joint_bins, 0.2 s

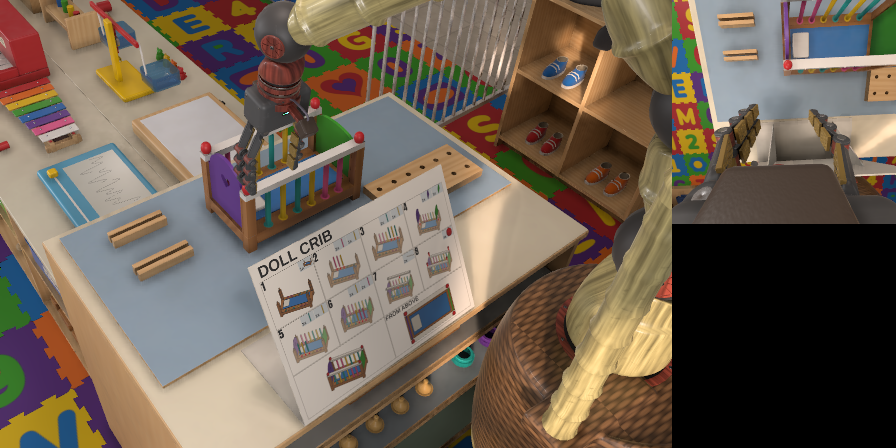R joints -33 9 27 88 -5 47 31, 550 317 298, 15 2 -99, 9 -100 0, 80. Torso joints 231. Base. Camera -225 736 1037, 58 -42 -70, -55 -84 5

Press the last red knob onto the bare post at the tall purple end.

128 127 128 129 128 127 128 154 128 128 128 128
